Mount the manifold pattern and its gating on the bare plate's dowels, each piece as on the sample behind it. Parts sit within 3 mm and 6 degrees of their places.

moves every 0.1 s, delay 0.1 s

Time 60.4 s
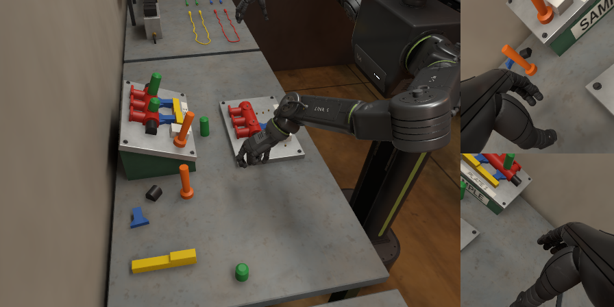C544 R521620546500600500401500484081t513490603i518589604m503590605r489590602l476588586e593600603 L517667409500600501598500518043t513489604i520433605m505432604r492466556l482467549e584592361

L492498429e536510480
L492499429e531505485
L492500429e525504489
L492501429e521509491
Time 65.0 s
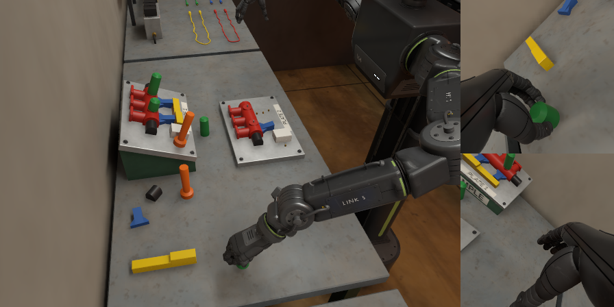C544 R521620546500600500401500484081t513490603i518589604m503590605r489590602l476588586e593601603 L508676346500600500598500519024t513478604i520442605m505441605r492466548l482466543e599602353

L508481566r500499499l500499499e501488500
L508483568
L508485569
L508486569
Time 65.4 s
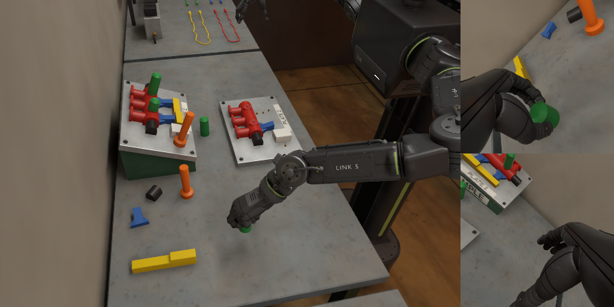C544 R521620546500600500401500484081t513490603i518589604m503590605r489590602l476588586e593601603 L510670367500600499598500519024t513478604i520442605m505441605r492465547l482465543e601598352

L508487570
L508489570e476494511
L508489570e473493513
L508490569e468493517
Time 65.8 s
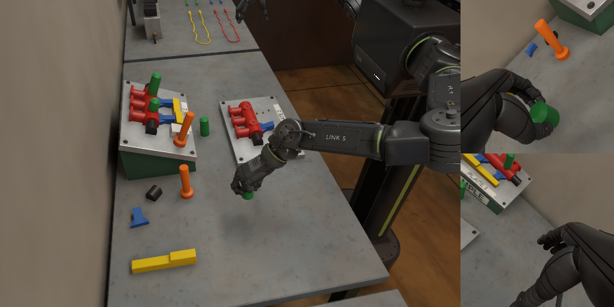C544 R521620546500600500401500484081t513490603i518589604m503590605r489590602l476588586e593601603 L512666390500600500598500519024t513478604i520442605m505441605r492465547l482465542e596597354

L508491569e466495520
L508492569e463495523
L508492569e461496527
L508492570e459496532
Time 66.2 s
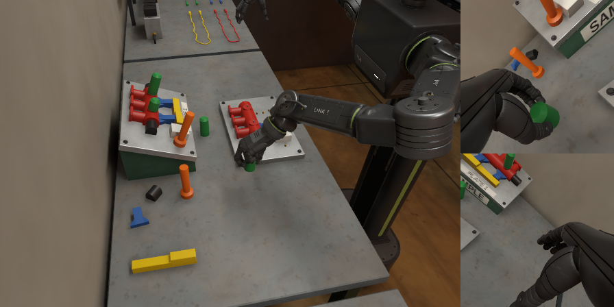C544 R521620546500600500401500484081t513490603i518589604m503590605r489590602l476588586e593601603 L514663412500600500598500519024t513478604i520442605m505441605r492465547l482465542e586595360

L509494570e458497537
L509495569e458496542
L509496570501501500500e458486551
L509497570e460474559
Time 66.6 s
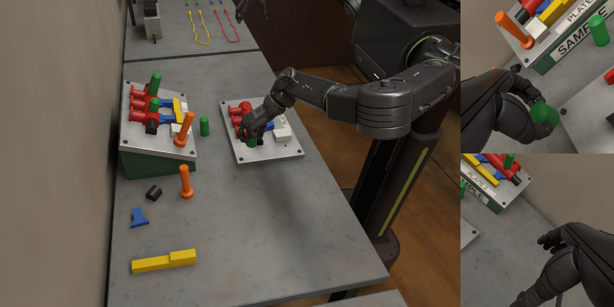C544 R521620546500600500401500484081t513490603i518589604m503590605r489590602l476588586e593600603 L517662435500600500598500519024t513478604i520442605m505441605r492465547l482465542e572593371

L509498568e464469566
L508500565e469471571
L507504557e476479566
L506508547e482492554
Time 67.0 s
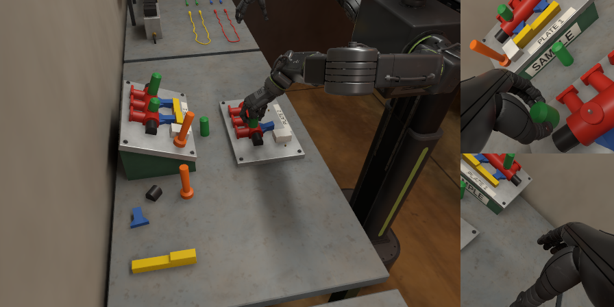C544 R521620546500600500401500484081t513490603i518589604m503590605r489590602l476588586e593600603 L519661457500600500598500518024t513478604i520442605m505441605r492465547l482465542e560585392

L505509532e488501537
L503505518
L502502507
hold
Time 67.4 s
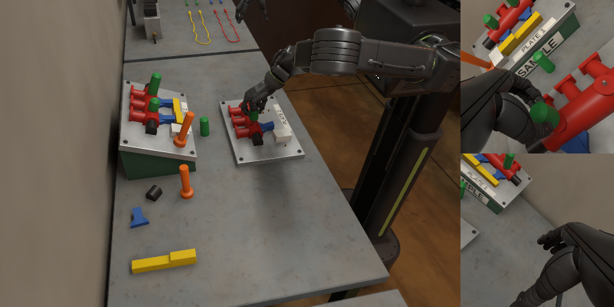C544 R521620546500600500401500484081t513490603i518589604m503590605r489590602l476588586e593600603 L520664467500600500598500519024t513478604i520442605m505441605r492465547l482465542e555583406

hold
hold
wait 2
L501499498
hold
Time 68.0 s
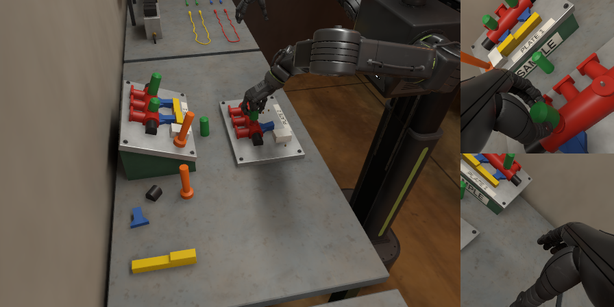C544 R521620546500600500401500484081t513490603i518589604m503590605r489590602l476588586e593600603 L520664468500600500598500518024t513478604i520442605m505441605r492465547l482465542e555583406

hold
L502500498
L502500498500499500500
hold
L501499499
L501500500
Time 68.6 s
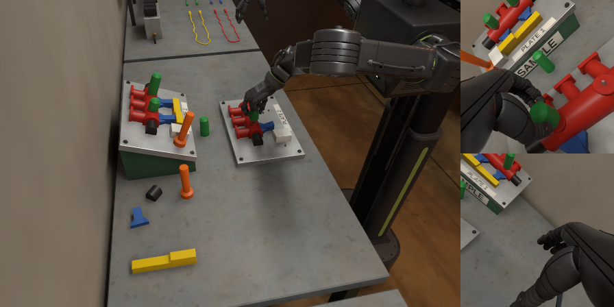C544 R521620546500600500401500484081t513490603i518589604m503590605r489590602l476588586e593600603 L521664467500600500598500519024t513478604i520442605m505441605r492465547l482465542e555583406

L501501500
L501503499
L501504499
L501505499
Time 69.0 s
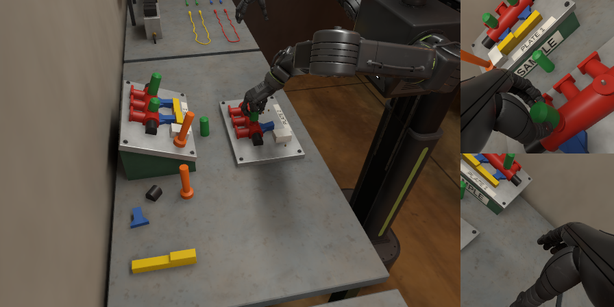C544 R521620546500600500401500484081t513490603i518589604m503590605r489590602l476588586e593600603 L520665467500600500598500519024t513478604i520442605m505441605r492465547l482465542e555584406

L501506499
L502506499
L502506499
L502506499
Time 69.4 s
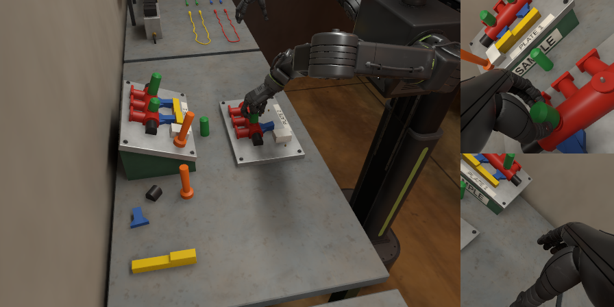C544 R521620546500600500401500484081t513490603i518589604m503590605r489590602l476588586e593600603 L520667467500600500598500519024t513478604i520442605m505441605r492465547l482465542e555585406

L501506499
L501505499
hold
hold
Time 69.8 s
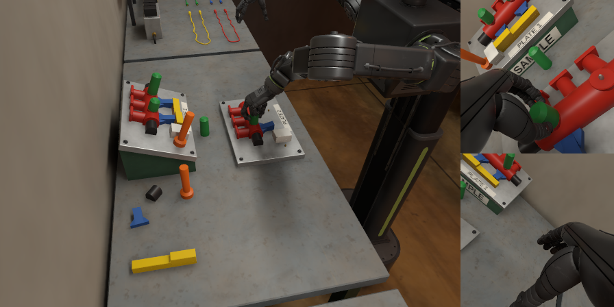C544 R521620546500600500401500484081t513490603i518589604m503590605r489590602l476588586e593600603 L521668467500600500598500519024t513478604i520442605m505442604r492465547l482465542e554586406

hold
Lt502488497i499506498m499506498r500499500
L501503499t501496499i500502499m500502499
Lt500501500i500499500m500499500r500501500
L501502499t500501500i500499500m501499500r500501500
L501500499t500501500i500498500m500498500
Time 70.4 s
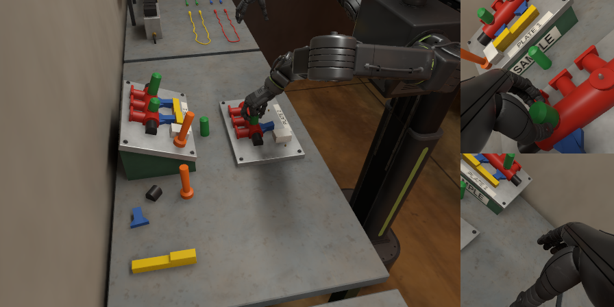C544 R521620546500600500401500484081t513490603i518589604m503590605r489590602l476588586e593600603 L521669467500600500598500519027t513480604i520441605m505441604r492465547l482465542e554587406

L501497499t500502500i500497500m500497500
L501490499t500505500i500495500m500494500r500500501l500501501
L501481499t500505501m500495501r500502502l500501503
L501471499t500504500m500498501r500501505l501502504e506480497
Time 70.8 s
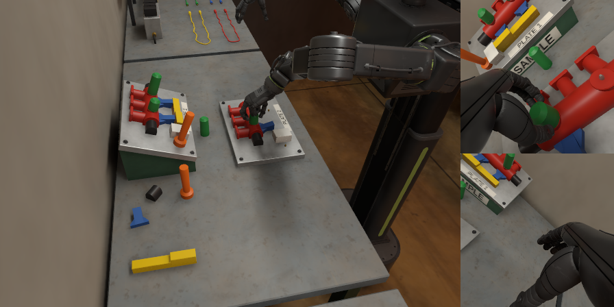C544 R521620546500600500401500484081t513490603i518589604m503590605r489590602l476588586e593600603 L520668467500600500598500519034t513483604i520437605m505436604r492465548l482465543e554586406

L502467499t500502500l500501504
L502473500r500500503
Lr500500502
Lr500500502l500500501
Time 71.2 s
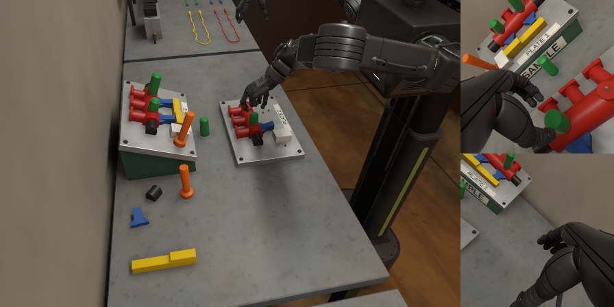C544 R521620546500600500401500484081t513490603i518589604m503590605r489590602l476588586e593601603 L521659467500600500598500519038t512486604i520436605m505435605r492466553l482467547e556580405

Ll500500501
Lr500500502l500500501
Ll500500501
Ll501501502 B500501497
B500505488
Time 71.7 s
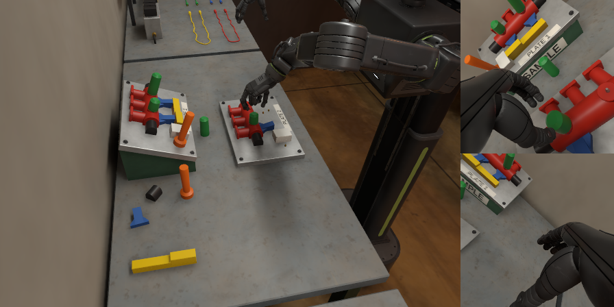C544 R521620546500600500401500484081t513490603i518589604m503590605r489590602l476588586e593600603 L521658467500600500598500519038t512486604i520436605m505435605r492467555l482467549e557579405

B500511474
B501517460
B501522449
B501527440
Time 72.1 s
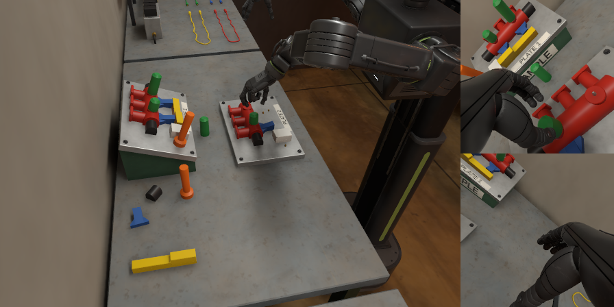C544 R528620551500600500400500493081t513490603i518589604m503590605r489590602l476588586e602600601 L521658473500600500599500510038t512486604i520436605m505435605r492467555l482468550e552579406

B502530432
B502531427
B502532425
B502532426
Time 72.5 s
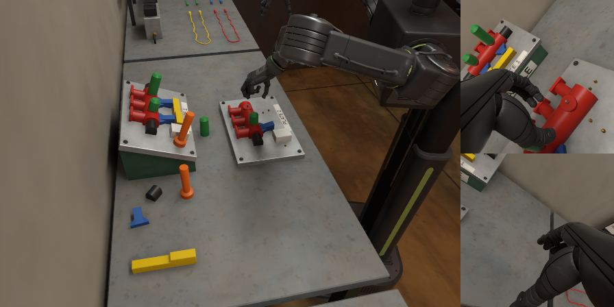C544 R546620558500600500401500513081t513490603i518589604m503590605r489590602l476588586e628600593 L523658483500600500599500489038t512486604i520436605m505435605r492467555l482468550e540579412

B503530429
B502527435
B501524444
B501519455
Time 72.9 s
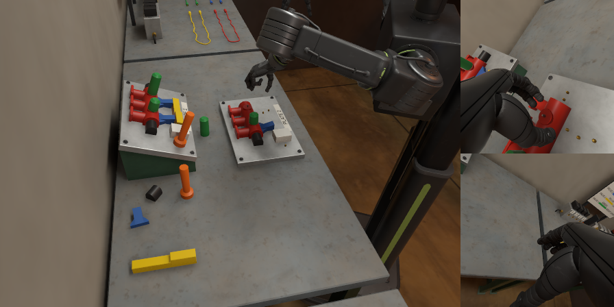C544 R565620563500600500406500533081t513490603i518589604m503590605r489590602l476588586e653600580 L527658494500600500595500469038t512486604i520436605m505435605r492467555l482468550e529579421

B501514467
B500508481
hold
hold
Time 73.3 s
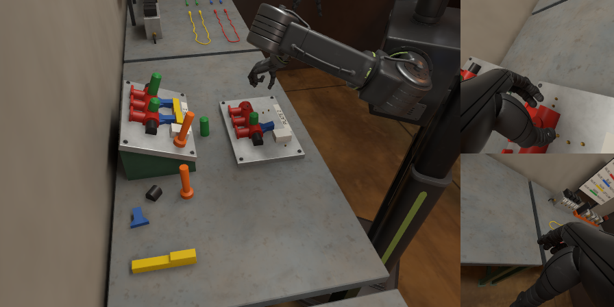C544 R573620563500600500409500541081t513490603i518589604m503590605r489590602l476588586e664601571 L529658498500600500592500461038t512486604i520436605m505435605r492467555l482468550e524579426

hold
hold
hold
L499486494t500498500m500502500
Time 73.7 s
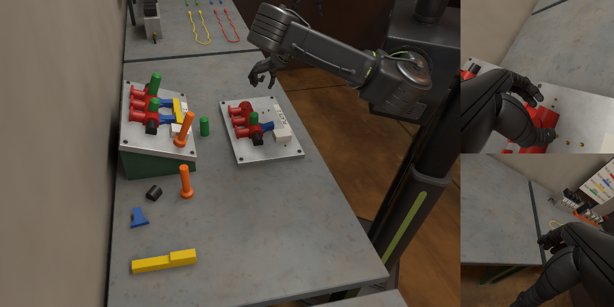C544 R573620564500600500409500541081t513490603i518589604m503590605r489590602l476588586e664601571 L529658498500600500592500461038t512486604i520436605m505435605r492467555l482468550e524579426

L497473489500499500500t500497500m500501500e502482486
L493462476500497500500t501491499i500504500m500504499r500499499l500499499e506465474
L488460463500495500500t500499500i500500501m500501500r500499500l500499500e508460462
L482463451500493500500t500502500i500501500
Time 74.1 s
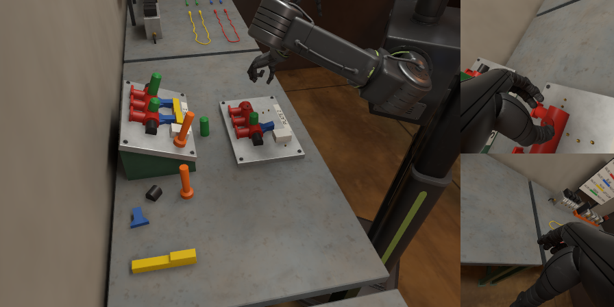C544 R573620564500600500409500541081t513490603i518589604m503590605r489590602l476588586e664600571 L528650494500600501593500463031t513481604i520437605m505438605r492466555l482467550e525574422

L478468443500492500500r500500501l500500501
L475474439500491500500m500499500
L473480436499490500500e506493434
L471486436499490499500e508499434
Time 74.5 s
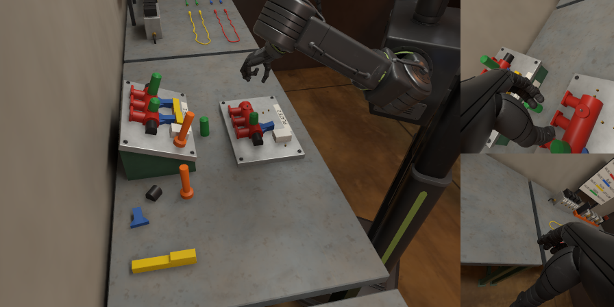C544 R573620563500600500409500541081t513490603i518589604m503590605r489590602l476588586e664601571 L520640477500600501596501471035t513485604i520437605m505437605r492466556l482467550e526566404

L469489436499490499500e511504435
L467493436499490500500e512510436
L465496436499490500500e514514439
L463499437499490500500e515520443
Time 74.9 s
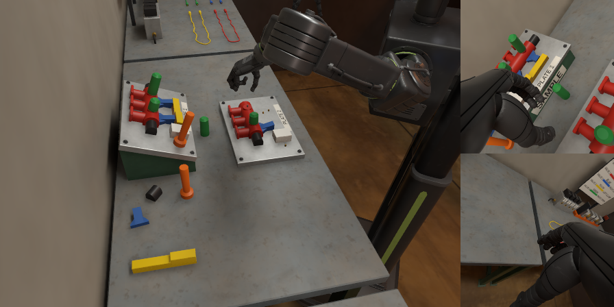C544 R573620563500600499409500541081t513490603i518589604m503590605r489590602l476588586e664601571 L510636457500600501598500482035t513485604i520437605m505437605r492466556l482467550e529566382

L462502438499490500500e515526446
L461504440499490500500e516528451
L459506441499490500500e516528458
L458509442499490500500e516525465
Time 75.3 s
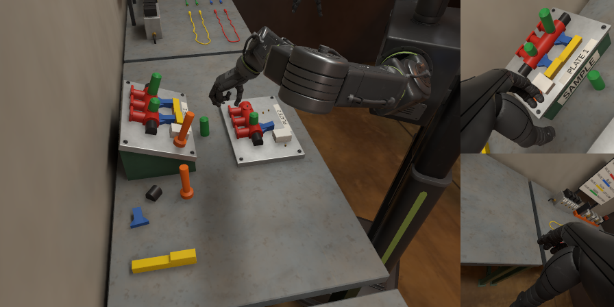C544 R573620563500600500409500541081t513490603i518589604m503590605r489590602l476588586e664601571 L497636437500600501600500492035t513485604i520437605m505437605r492466556l482467550e534573364

L456511443500490501500e514526471
L455513445500490501500e510529477
L454515446499490501500e507528482
L453517447499490501500e504528487
